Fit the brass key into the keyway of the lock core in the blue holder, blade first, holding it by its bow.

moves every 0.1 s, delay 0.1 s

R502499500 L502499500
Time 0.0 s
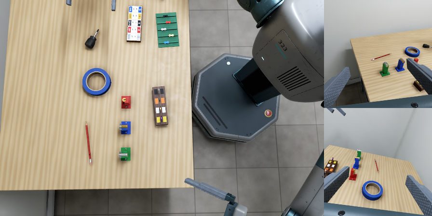C581 R446689359489534406401489507128e515721441 L515690209415540535530483594128e621732183

R503500498501499502500
R505502495502498506500
R509505489505496511500
R513507485507494515500
R515509481508492518500
R516510480508491519500
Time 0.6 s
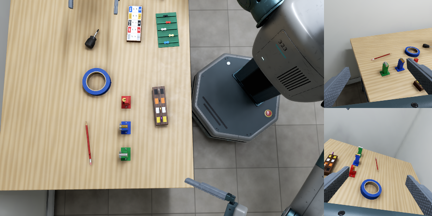C581 R448691356489537408403478502128e515722441 L515690209415540534530483594128e621732183

R516511479508490519500
R517510479509490519500 L501499500
R517510478509489519500
R518509478508489519500
R518510478508488518500
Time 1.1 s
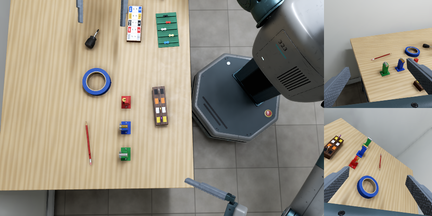C581 R455696347491546412414452484128e514722439 L515690209415540534530483594128e621732183

R518510478508488518500
R518509478508488518500
R518509477508488518500
R518510477508487517500
R519510477508487517500
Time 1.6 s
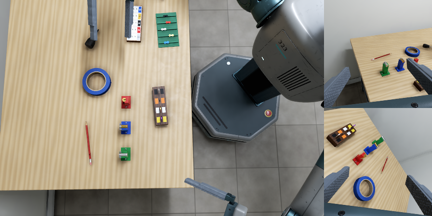C581 R462701337492555417435434463128e512721439 L515690209415540534530483594128e621732183

R519510477508487517500
R519509477508486517500
R519509478508486517500e486488494
R518509478508485516500
R518510478507485516500
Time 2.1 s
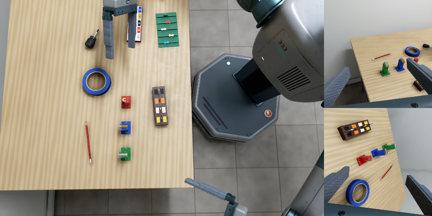C581 R469706327493563423463427443128e507715438 L515690209415540534530483594128e621732183

R518510477507485515500
R518510478507485515500
R518509478507484515500
R518509478507484515500
R518509478507483514500
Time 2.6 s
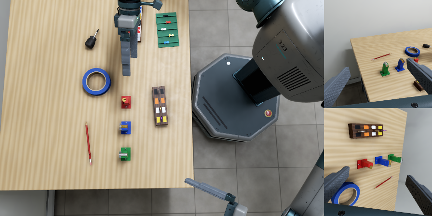C581 R477711317495570429495429430128e500709433 L515690209415540534530483594128e621732183

R518509479507483514500
R517510479507483514500e480509466
R517510480507483514500e481512462
R516509480507482513500e481510461
R516509480507482513500
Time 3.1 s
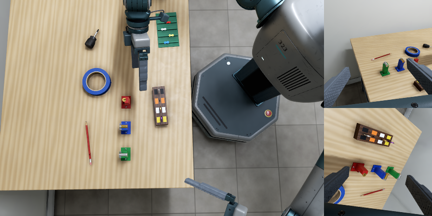C581 R484716308496577436528440425128e491711420 L515690209415540534530483594128e621732183

R516510481507482512500
R516510482507482512500
R515510482507481512486
R514510483507481511500
R514510484507481511476
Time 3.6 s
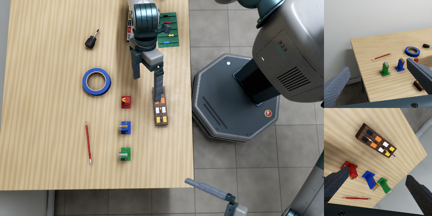C581 R490720299498583444558456432124e484714405 L515690209415540534530483594128e621732183

R513510485507481511500
R513510485507480510486
R512511486506480509500e492496473
R511511487506480509486e492493478
R511511488506480509500e492491480
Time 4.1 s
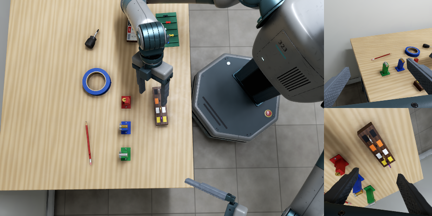C581 R495725292500588453582473449086e479714391 L515690209415540534530483594128e621732183

R511511489506480509487e492490480
R510511490506479508500e493490480
R509511491506479508486
R508511492506479507500e494490482
R508511493506479507500e493486485
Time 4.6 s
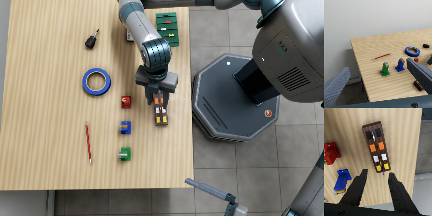C581 R499731287501593462596489476045e476710382 L515690209415540534530483594128e621732183

R506510495506480506500e494487487
R505509497505483505500
R504508498504486504500
R503506499503489503500
R502503499502493502500
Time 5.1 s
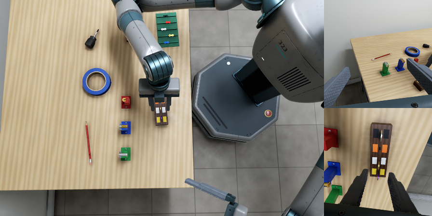C581 R502736285503596471600498503045e474706377 L515690209415540535530483594128e621732183

hold
hold
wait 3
R502499501
hold
hold
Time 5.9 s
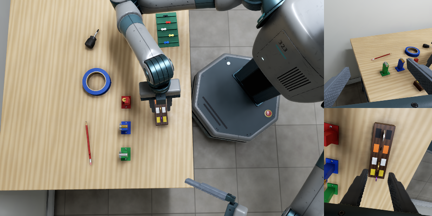C581 R502736284503596473600500509045e473706375 L515690209415540535530483594128e621732183

R501499501
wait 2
R500507502499500500495
R500515503499500500487
R500521504
R499522503500501501493
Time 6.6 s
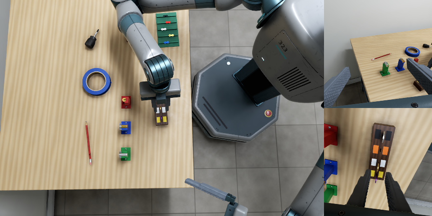C581 R502739285503596472600500510032e474707377 L515690209415540535530483594128e621732183

R500520502
R500516501500501500495
R501510501
R501506501
hold
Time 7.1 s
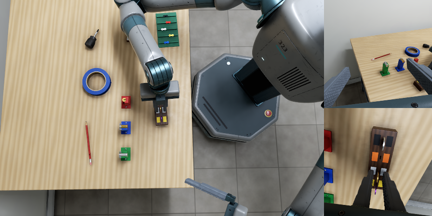C581 R502747285503596472600500508020e476712380 L515690209415540535530483594128e621732183

hold
hold
R500499500500500501496
hold
hold
hold
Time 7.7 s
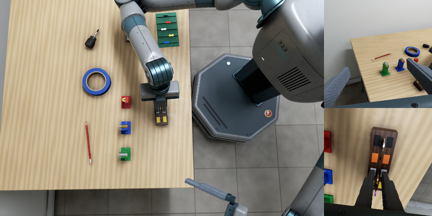C581 R502748285502596472600500508016e476712380 L515690209415540535530483594128e621732183

R501499501500500500484
hold
hold
hold
R501495501
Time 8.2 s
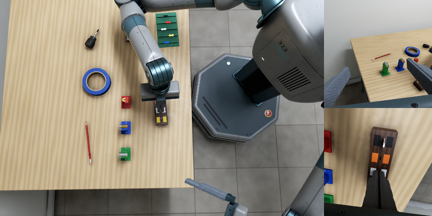C581 R502748285502596472600500508001e476712380 L515690209415540535530483594128e621732183

R501490501
R501483500
R501479500500499500500
R501482500502497502500e493485490
R500487500504495505500e492481485
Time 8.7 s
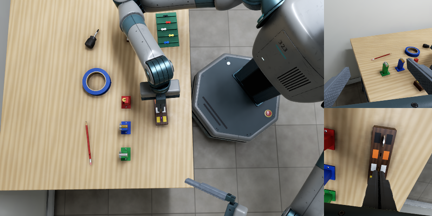C581 R502742285502596472600501509001e475710378 L515690209415540535530483594128e621732183

R500489500508492508500e489474478
R499488499510490511500e489467469
R498488498512489513500e489462464
R497490497513488514500e490458463
R496491497513488514500e493459463
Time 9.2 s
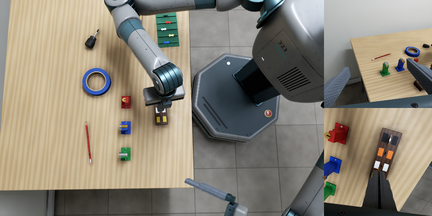C581 R501738285491598485597513523001e471698368 L515690209415540534530483594128e621732183

R496492496513488514500e496461462
R496493495512487514500e499462463
R495495494512487514500e501460463
R494496493513487514500e502461464
R493497493513488514500e505463463
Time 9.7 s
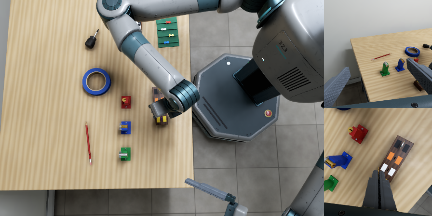C581 R499735282471596500586526544001e469680352 L515690209415540534530483594128e621732183

R493497493513488514500e509464461
R493498492512488514500e511464462
R493499492512488514500e513467462
R492499491512488514500e515468462
R492501492512487514500e518468462
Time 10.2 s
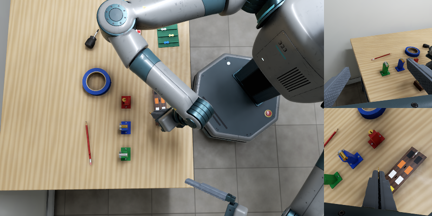C581 R496735278451586511569532565001e473664335 L515690209415540535530483594128e621732183

R492501491512487514500e520469462
R493502491512487514500e523473460
R493502491513488514500e524476460
R492502492513488514500e527477460
R492502492512488513500e530477461
